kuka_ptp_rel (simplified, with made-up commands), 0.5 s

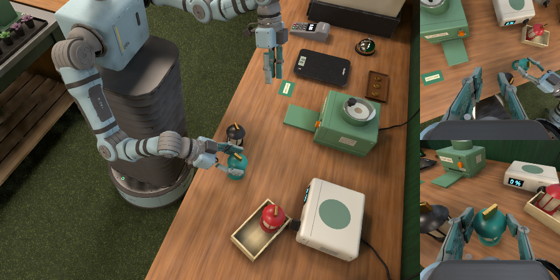R joints 23 22 103 43 -67 -18, 562 -228 933, 78 37 -50, 43 -90 1, 64. L joints 90 -18 37 11 -105 8, 583 -5 1114, 29 -29 -91, -28 -94 21, 32. Torso joints 307. Camera 658 -693 1752, -21 52 -83, 93 37 0

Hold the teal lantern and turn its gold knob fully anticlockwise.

R: PTP_REL {A1 0.75, A2 0.30, A3 0.88, A4 -0.02, A5 -1.28, A6 0.98}
R: GRIP(40.3)
L: PTP_REL {A1 -0.11, A2 0.00, A3 0.28, A4 -0.02, A5 -0.16, A6 0.02}
